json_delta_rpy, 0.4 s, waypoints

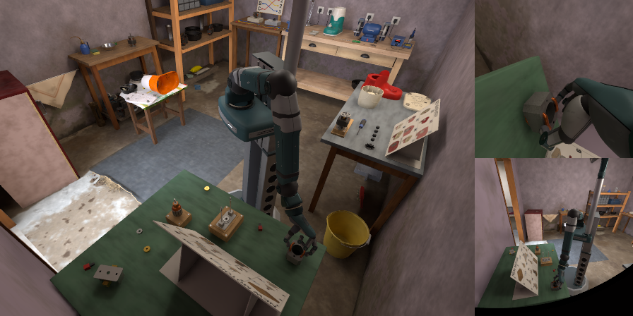R 109 616 45, 47 32 -82, -56 83 0, 36, tips 16 12 117, 15 81 116, 7 45 63. Base. Camera 508 912 883, -33 -67 -67, -91 42 2

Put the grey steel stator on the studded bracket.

{"arm": {"position": {"x": -0.4, "y": -1.1, "z": -0.9}, "rotation": {"roll": 5.7, "pitch": -8.4, "yaw": 6.0}, "grip": 0.21, "thumb": {"thumb_x": -0.7, "thumb_y": 2.3, "thumb_z": -1.0}, "index": {"index_x": 0.0, "index_y": -1.7, "index_z": -0.6}, "middle": {"middle_x": 0.0, "middle_y": 0.0, "middle_z": -0.1}}}
